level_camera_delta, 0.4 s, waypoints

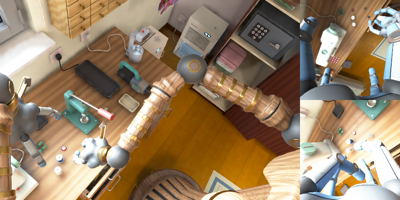R -67 1072 288, -49 82 30, 59 57 -57, 0, tips 0 34 122, 27 0 179, 0 48 179, -27 0 179. L -229 768 242, 0 100 0, 79 0 61, 195, tips 0 110 179, 110 0 179, 0 -110 179, -110 0 179. Camera 1338, 19 87 46, 98 -22 0

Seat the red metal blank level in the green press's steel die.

R516632499515460503500t500500500i500500500m500501500r500500500 L500500500500500500500
